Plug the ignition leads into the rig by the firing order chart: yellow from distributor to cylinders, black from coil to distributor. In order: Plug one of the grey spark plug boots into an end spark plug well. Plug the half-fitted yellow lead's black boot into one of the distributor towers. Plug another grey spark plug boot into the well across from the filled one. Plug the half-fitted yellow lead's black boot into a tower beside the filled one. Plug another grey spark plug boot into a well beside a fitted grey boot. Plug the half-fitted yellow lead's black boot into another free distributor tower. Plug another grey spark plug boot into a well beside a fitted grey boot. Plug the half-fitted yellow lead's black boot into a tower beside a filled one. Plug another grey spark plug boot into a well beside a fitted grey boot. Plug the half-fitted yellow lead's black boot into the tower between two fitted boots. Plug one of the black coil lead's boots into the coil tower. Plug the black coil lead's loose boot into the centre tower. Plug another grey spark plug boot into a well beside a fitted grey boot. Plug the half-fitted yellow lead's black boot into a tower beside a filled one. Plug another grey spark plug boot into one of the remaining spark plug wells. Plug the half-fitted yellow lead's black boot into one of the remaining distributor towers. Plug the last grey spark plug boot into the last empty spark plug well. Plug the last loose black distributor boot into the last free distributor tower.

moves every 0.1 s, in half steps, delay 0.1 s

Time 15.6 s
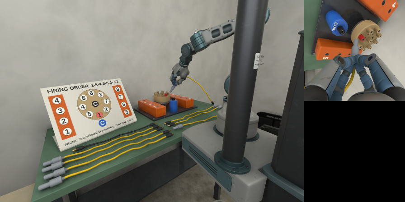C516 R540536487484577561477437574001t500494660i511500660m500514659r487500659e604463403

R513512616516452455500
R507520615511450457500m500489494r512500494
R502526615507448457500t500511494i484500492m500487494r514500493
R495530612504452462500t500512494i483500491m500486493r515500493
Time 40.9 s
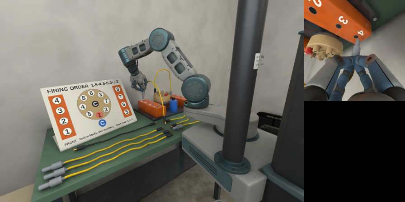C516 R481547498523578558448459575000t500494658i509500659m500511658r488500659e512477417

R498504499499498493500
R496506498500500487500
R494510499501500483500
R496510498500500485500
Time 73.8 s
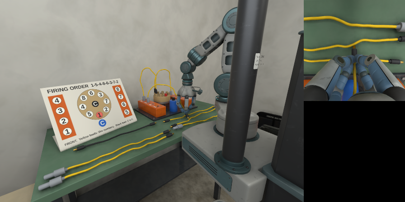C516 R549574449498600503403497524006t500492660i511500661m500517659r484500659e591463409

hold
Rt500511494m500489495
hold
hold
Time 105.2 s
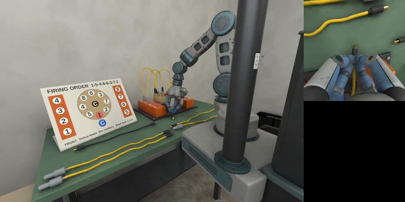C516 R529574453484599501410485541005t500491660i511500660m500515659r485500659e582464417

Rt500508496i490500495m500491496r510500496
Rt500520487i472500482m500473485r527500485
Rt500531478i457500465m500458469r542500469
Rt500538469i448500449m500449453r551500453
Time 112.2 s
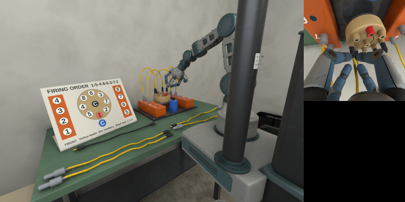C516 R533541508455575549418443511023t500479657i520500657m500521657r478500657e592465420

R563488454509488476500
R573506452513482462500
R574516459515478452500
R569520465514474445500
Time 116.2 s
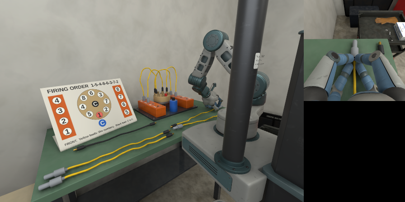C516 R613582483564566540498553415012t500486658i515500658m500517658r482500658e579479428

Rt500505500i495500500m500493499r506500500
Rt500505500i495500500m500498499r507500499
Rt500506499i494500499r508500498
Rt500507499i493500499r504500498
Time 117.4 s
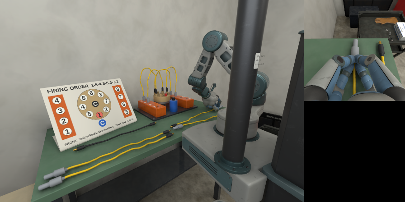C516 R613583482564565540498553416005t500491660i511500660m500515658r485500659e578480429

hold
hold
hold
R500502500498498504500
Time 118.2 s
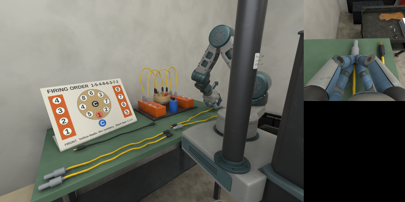C516 R612578482555571543495555417004t500492660i510500660m500515659r486500659e584475424

R498420499509484553500t500513493i482500490m500485492r516500492e637450365
R497422503508482559500i481500490m500484492r517500491e620470364
R489426510505480562500t500514492i480500489m500483491r519500490
R483428514499480564500t500515492i479500488m500482490r520500490
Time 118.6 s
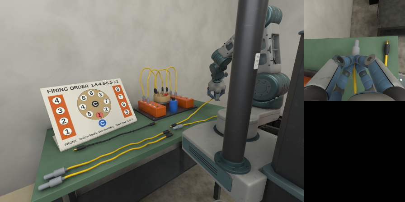C516 R611563483520583552483556419003t500492660i510500660m500514659r487500659e610465399

R475432521495480564500r518500490
R470436526489482563500t500515491i478500487m500482490r519500489
R462440531481488562500t500516491i477500486m500480489r520500488
R453448536474492561500t500517490i476500485m500479488r522500487
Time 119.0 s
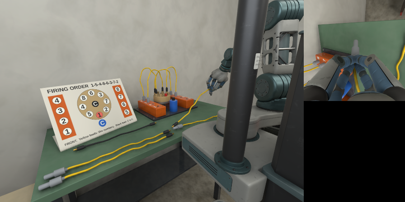C516 R603549487476585548472541413002t500492659i510500660m500514658r487500659e619464389

R441462541467500557500t500517490i475500485m500478488r523500487
R436472543461510552500t500518489i474500483m500477486r524500486
R430484543458522544500t500519489i473500483m500476486r525500485
R427494539456532537500t500520488i471500482m500475485r526500484
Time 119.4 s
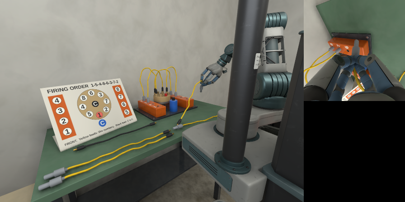C516 R590540495446578530459506409001t500493659i510500660m500513658r487500659e624469409

R427500535458540529500i470500481m500474484r527500483
R432506533459546523500t500521487i469500479m500473483r528500482
R433510531461550517500t500522486i468500478m500472482r529500481
R434514529463550514500i467500477m500471481r530500480
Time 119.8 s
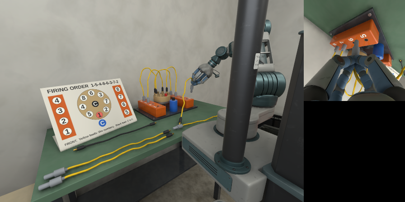C516 R575540502439575524436470429001t500493659i510500660m500513658r488500659e621472422

R436518525465546508500t500523485i466500476m500470480r531500479
R440522525472538505500t500524485i465500475m500469479r532500478
R448522522481526502500t500524484i464500474m500469478r533500477
R459520517488514501500t500525483i463500473m500468477r534500476
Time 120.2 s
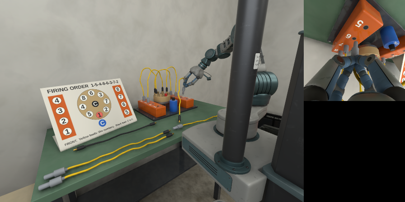C516 R562544507442577525421454460000t500493659i510500660m500512658r488500659e613471427

R476512509496506500500t500526483i463500472m500467476r535500475
Rt500526482i462500470m500466475r536500474
Rt500527482i461500470r536500473
Rt500527481i460500468m500465473r537500472
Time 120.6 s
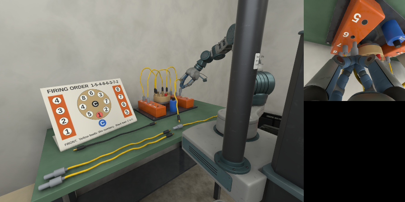C516 R558547509443578525419452465000t500493659i510500660m500512658r488500659e609472430

Rt500528480i459500467m500464472r538500470
Ri458500466m500463471r539500469
Rt500529479i457500465m500462470r540500468
Rt500530478i457500463m500461469r541500467
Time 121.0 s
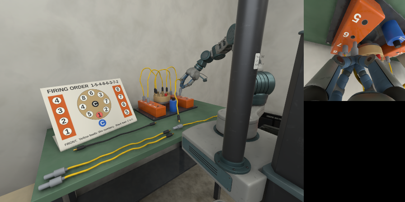C516 R558547509443578525419452465000t500493659i509500660m500512658r488500658e609472430

Ri456500462m500461468r542500466
Rt500531477i455500461m500460467r542500465
Rt500532476i454500460m500459466r543500464
Ri454500459m500458465r544500463
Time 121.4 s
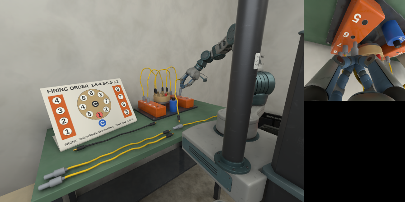C516 R558547509443578525419452465000t500494659i509500660m500512658r488500658e609472430

Rt500533475i453500458m500458464r545500462
Rt500533474i452500456m500457462r545500460
Rt500534473i452500455m500456461r546500459
Ri451500454m500456460r547500458
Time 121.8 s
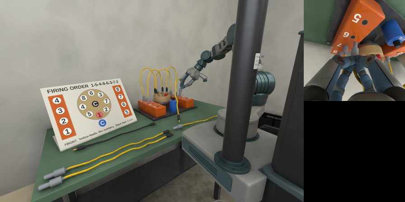C516 R558547509443578525419452465000t500494658i509500660m500512658r488500658e609472430

R499500502501500498500t500535472i450500452m500455459r547500457
R497500501502500492500i450500451m500455457r548500455
R496502498501500487500t500536471i449500450m500454457r548500455
R496502498502500486500t500536470i449500449m500454456r549500453
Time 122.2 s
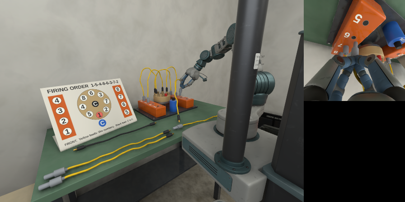C516 R558547509446580526418456464000t500494658i509500660m500511658r488500658e609472430

R498504499503502484500
R498504499503500484500
R496502498504500486500
hold
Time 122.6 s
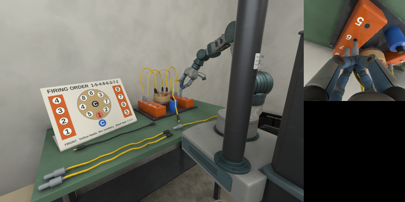C516 R558548509455585528413466464000t500494658i509500660m500511658r488500658e605470427

hold
hold
R500508500501500498500
R500516500502500496500
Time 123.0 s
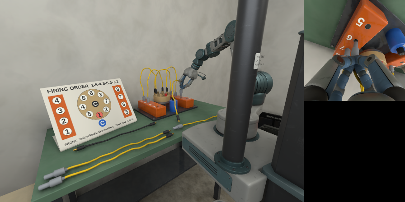C516 R558548509457585529413468464000t500494658i509500660m500511658r488500658e605469426

R500520500
R500518500501500498500
R500518500
R500518500
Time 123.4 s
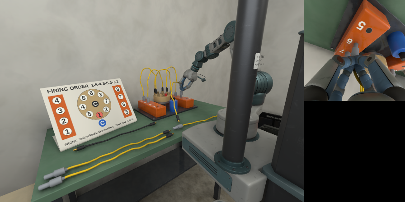C516 R558552509458586529412470463000t500494658i509500660m500511657r488500658e604470427

R500522500r549500454
R501526498
R501530498
R503530499
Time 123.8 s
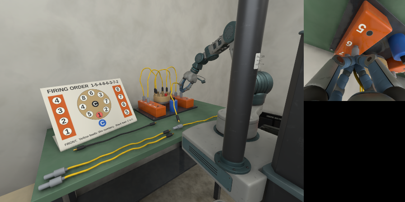C516 R558555509458586530412470463000t500494658i509500660m500511657r488500658e604470428

R503538499
R503542499t500533474i452500455m500457461r546500459
R501540498t500530477i455500461m500461467r542500465
Rt500530478
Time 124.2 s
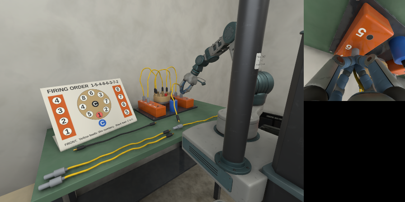C516 R558558509457585531412470462000t500494658i509500660m500511657r488500658e604471429

Rt500527481i459500467m500464473r538500471
Rt500528480i458500465m500463471r539500469
Rt500526482i461500469m500466475r536500473
R500518500t500523484i464500473m500469478r533500476
R500506500498500499500t500509492i481500486m500484489r518500488
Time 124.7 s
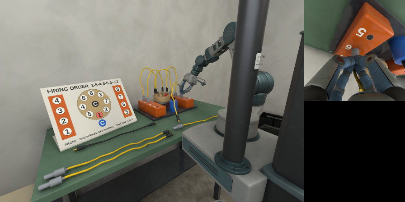C516 R558558509457585531412470462000t500494658i510500660m500511657r488500658e604471429

R500500500500500500500t500492498i503500496m500502498r499500497
Rt500486499i511500498m500509500r492500499
Rm500509501r491500500
R497500501t500492501m500507501r493500500
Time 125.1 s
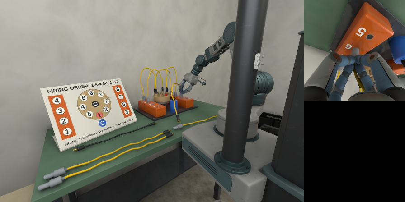C516 R558557509457585531412470462009t500487656i513500657m500516657r484500657e604471428

R501488498m500506501r494500500
R513472491i501500500m500501500r499500500
R525456479m500499500r501500500
R528450467
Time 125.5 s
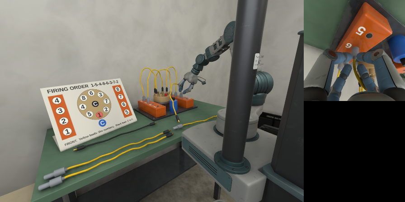C516 R558556509457585531412470462024t500480657i521500658m500523658r477500657e605470426

R517458444492510498500
R501476412478524494500m500499500r501500500
R482494386469536490500
R467506375465546486500
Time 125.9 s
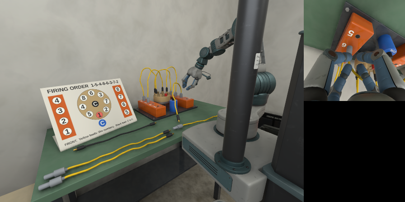C516 R563547496461587529409469472022t500480657i520500658m500521658r479500657e607465414

R457512373464552483500
R447516372464554481500
R439520373467554481500
R434524375472552480500
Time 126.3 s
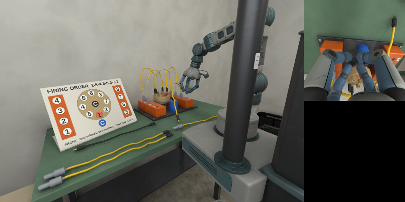C516 R555549470479596517404477513022t500480657i520500658m500521658r479500657e606463401

R433528388476546480500
R432528403482538483500
R439528426486528487500
R451524449493516492500
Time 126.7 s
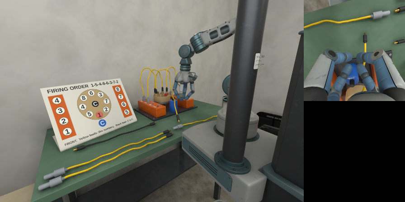C516 R542554446496600505412494547022t500480657i520500658m500521658r479500657e601463405

R469516471
R486508487498502499500
hold
hold
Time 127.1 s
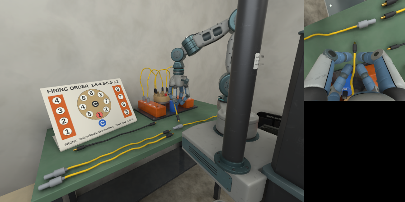C516 R535558438500600502416499554022t500480657i520500658m500521658r479500657e594463408

hold
R499514502t500498500i502500500m500502500r498500500
R498530504497500501500
R499542506
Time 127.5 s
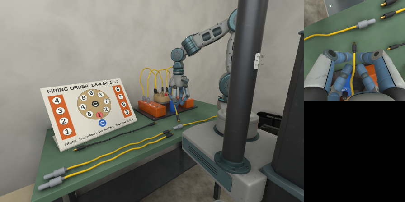C516 R535559439500600502416499554022t500479657i521500658m500521658r479500657e594463409

R499544506
R500544504498500499500
R498542504
R498540504
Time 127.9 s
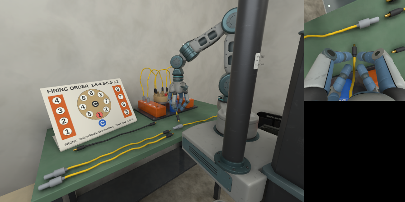C516 R535568440500600500416500554025t500478657i522500658m500522658r477500657e588463412

R498534504t500505500i495500500m500495500r504500500
R501520503
Ri495500500m500495500r504500500
Rt500505500i494500500m500494500r505500500
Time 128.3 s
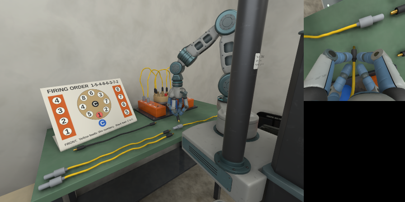C516 R534574440500600500416500554022t500480657i521500658m500521658r479500657e584464414

Rt500505500i495500500m500495500
R498500499498500499500t500505500i495500500m500494500r505500500
Rt500505500i494500500m500493499r506500500
R500500500t500505500i494500500m500497499r506500499
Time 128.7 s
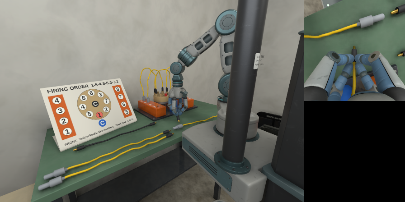C516 R534575440500600499416500554010t500487657i514500658m500516659r482500658e584464414

Rt500505500i494500500r508500499
Rt500506499i493500499r503500498
Rt500507499i492500498
Rt500508499i491500498
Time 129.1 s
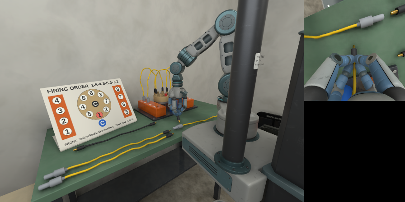C516 R534575440500600499416501554007t500490659i511500659m500516659r484500660e583464414

Rt500508498
Rt500512493i481500490m500483492r517500492
Rt500525483i463500473m500465478r535500478
Rt500535473i450500454m500452461r548500461
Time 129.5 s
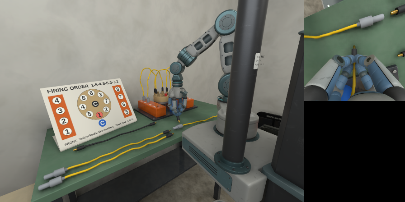C516 R534575440500600499416501554006t500491660i511500661m500516659r483500659e583464414

Rt500536470i448500448m500452456r548500456
Rt500531476i453500458m500458465r542500465
Rt500526482i459500468m500465474r535500474
Rt500521487i467500476m500472482r528500482
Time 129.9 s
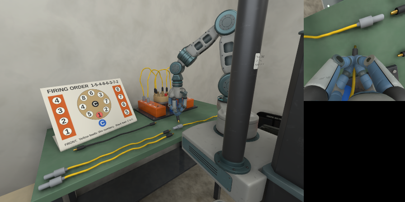C516 R534575440500600499416501554000t500493658i509500660m500511657r488500657e583464414

R499496502t500517490i472500482m500478487r522500487
R499482511502498501500t500513493i478500487m500483491r517500491
R497464521504498502500t500509496i484500492m500489495r511500495
R495446535507496503500t500509496i485500493m500490496r510500496
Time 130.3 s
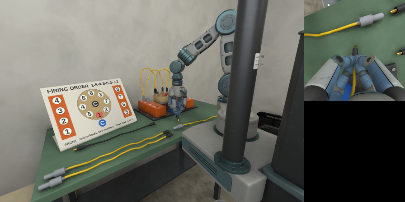C516 R534572442500600500415500553001t500492659i510500660m500512658r487500658e584464414

R493430549511494505500i485500492m500490495
R490418566515490507500i483500491m500488494r512500494
R488412578518488508500t500511494i482500490m500487493r513500493
R486414588522488510500t500512493i481500489m500485492r514500492
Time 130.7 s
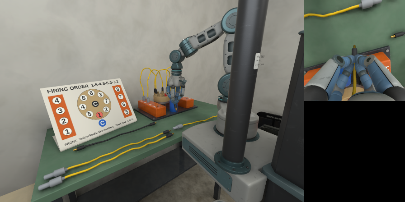C516 R532557454495600508413492548002t500492660i510500661m500513659r487500659e590463411

R484422596523486508500t500513493i479500489m500484492r516500492
R481434604525486507500t500514493i478500488m500483491r517500491
R477444608527486508500t500514492i477500487m500482490r518500490
R472454613529486509500t500515491i476500485m500481489r519500489
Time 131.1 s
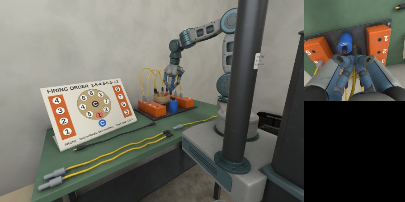C516 R528541475487596523409479537001t500492659i510500661m500513659r487500658e590463412

R468466617531484510500t500516491i475500485m500480489r520500489
R461484619532484508500t500514492i476500486m500481490r519500490
R455498613532486508500t500510495i483500491m500488494r512500494
R452510599528488506500t500509496i485500492m500489495r511500495
